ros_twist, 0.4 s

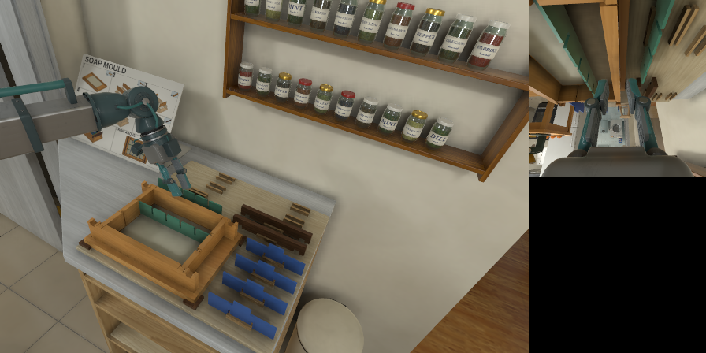R 630 -361 122, -1 -47 -88, 100 -1 0, 26. Camera 142 -755 639, 76 26 -60, 42 -90 13

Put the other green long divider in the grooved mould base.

twist: {linear: {x: 0.093, y: 0.031, z: -0.068}, angular: {x: 0.01, y: -0.01, z: 0.00}}
gripper: {position: 0.025}
